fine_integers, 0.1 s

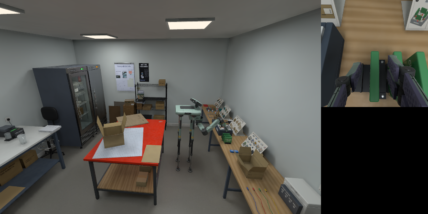R 680 -197 1007, 59 -1 -80, -1 -100 0, 44. Base. Camera -295 -2616 2255, -8 94 -33, 100 8 0
68039,-19653,100737,29805,-156,9828,4372,0,0,0

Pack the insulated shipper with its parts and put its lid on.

68139,-19645,99137,29793,-174,9820,4373,2,4,-1
